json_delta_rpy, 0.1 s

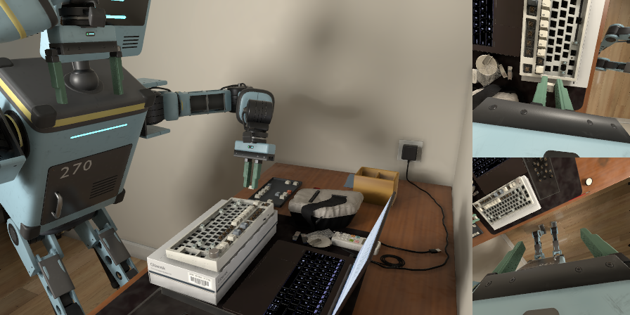R 400 -149 1216, 1 0 -100, 0 -100 0, 110. L 468 276 900, 6 -29 -95, -100 -9 -3, 16. Base. Camera 1073 -561 1319, -59 75 -31, 79 61 -2

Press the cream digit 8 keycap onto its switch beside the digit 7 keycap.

{"left": {"position": {"x": 8.6, "y": -26.9, "z": 1.4}, "rotation": {"roll": 0.2, "pitch": -0.2, "yaw": 0.6}, "grip": 0.14}}
